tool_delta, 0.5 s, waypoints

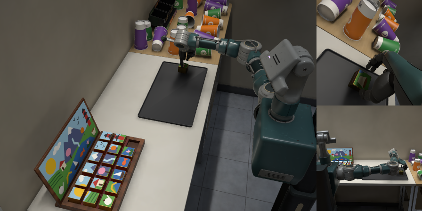R 142 969 1471, 1 100 0, 37 0 93, 52, tips 15 13 124, 24 81 125, 7 81 125, -10 40 66, -21 39 59. Base. Camera 1032, 0 66 75, 100 0 0

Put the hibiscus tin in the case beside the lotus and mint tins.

R500500518500500500503t500498500i500502500m500501500r500500499l500500500
